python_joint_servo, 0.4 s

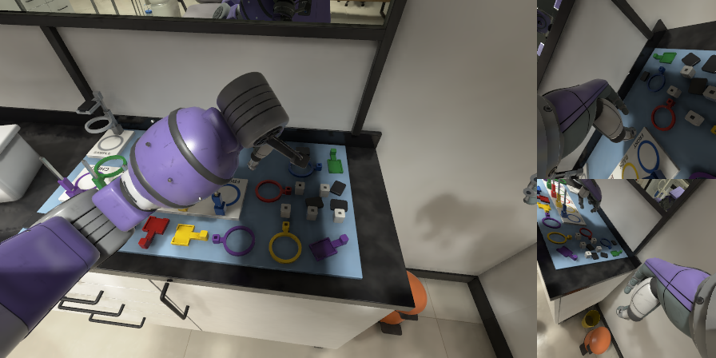R joints 49 110 -45 121 116 -42 -24, 346 -372 204, 0 0 -100, 84 54 0, 17, tips 15 24 124, 15 69 125, 7 44 74, -10 40 66. L joints 59 21 -50 115 16 -106 30, 477 69 135, 9 30 -95, -96 28 0, 16, tips 15 -25 124, 15 -69 125, 6 -43 74, -10 -40 66. Torso joints 519. Base. Head 6 49. Camera 106 8 497, 65 7 -75, 10 -99 0
right.servo_j([0.855, 1.920, -0.779, 2.107, 2.020, -0.727, -0.427])
right.gripper.move(0.017)
right.move_thumb(0.015, 0.024, 0.124)
right.move_index(0.015, 0.069, 0.125)
right.move_middle(0.007, 0.044, 0.074)
right.move_ring(-0.010, 0.040, 0.066)
left.servo_j([1.028, 0.363, -0.869, 2.012, 0.273, -1.842, 0.522])
left.gripper.move(0.016)
left.move_thumb(0.015, -0.025, 0.124)
left.move_index(0.015, -0.069, 0.125)
left.move_middle(0.006, -0.043, 0.074)
left.move_ring(-0.010, -0.040, 0.066)
torso.move(0.519)
base.move(0.000, 0.000, 0.000)
head.move(0.104, 0.853)

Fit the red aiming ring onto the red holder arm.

right.servo_j([0.855, 1.919, -0.779, 2.108, 2.020, -0.726, -0.426])
left.servo_j([0.962, 0.108, -0.950, 1.692, 0.032, -1.798, 0.820])
left.move_middle(0.006, -0.043, 0.073)
left.move_ring(-0.010, -0.040, 0.065)
head.move(0.102, 0.850)
